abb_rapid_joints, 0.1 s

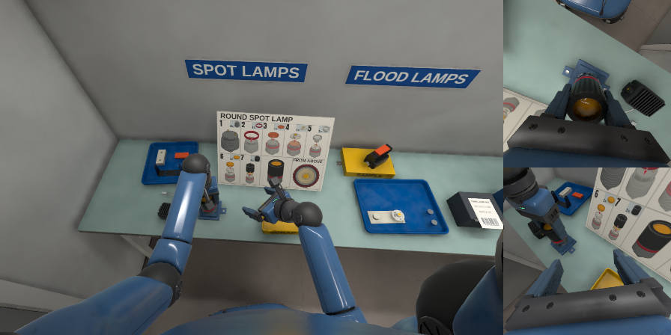R joints -7 -15 114 29 -58 142, 473 -78 146, 60 48 -64, 62 -78 0, 94. L joints -15 17 79 0 -97 20, 529 96 77, 0 0 -100, -10 100 0, 57. Torso joints 772. Base. Camera 102 -9 887, 56 -7 -82, -13 -99 0
T_ROB_R: MoveAbsJ [-6.8,-14.9,114.2,28.5,-57.5,141.9], vmax, fine, tool0;
T_ROB_R: g_MoveTo 94.0;
T_ROB_L: MoveAbsJ [-15.0,17.4,79.2,-0.1,-96.5,20.5], vmax, fine, tool0;
T_ROB_L: g_MoveTo 57.3;
Set_torso [771.9];
Set_base [0.0,0.0,0.0];

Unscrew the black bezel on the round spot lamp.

T_ROB_R: MoveAbsJ [-6.9,-15.0,114.3,28.5,-57.5,141.9], vmax, fine, tool0;
T_ROB_L: MoveAbsJ [-15.0,17.3,79.5,-0.1,-96.8,50.3], vmax, fine, tool0;
T_ROB_L: g_MoveTo 47.5;
Set_base [0.1,0.0,0.0];
